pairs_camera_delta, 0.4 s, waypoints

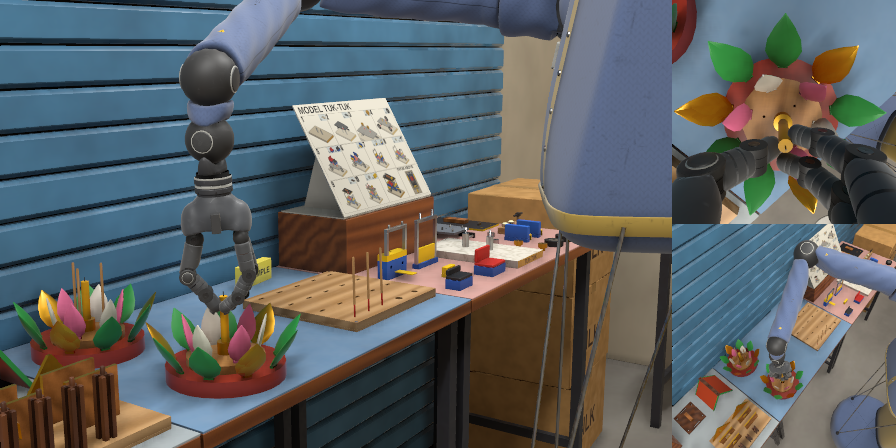R -184 124 1442, 5 98 22, 99 -8 10, 0, tips 0 -14 176, 15 13 178, -15 3 175. Base. Camera 503, -1 -98 -19

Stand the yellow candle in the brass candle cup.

position x=+1 y=-1 z=+3 rotation rx=+0.0 ry=+0.0 rz=+0.1 thumb thumb_x=+0 thumb_y=+7 thumb_z=-3 index index_x=+0 index_y=-12 index_z=-5 middle middle_x=+0 middle_y=+1 middle_z=+0 | base forward=+0 left=+0 turn_left=+0.1
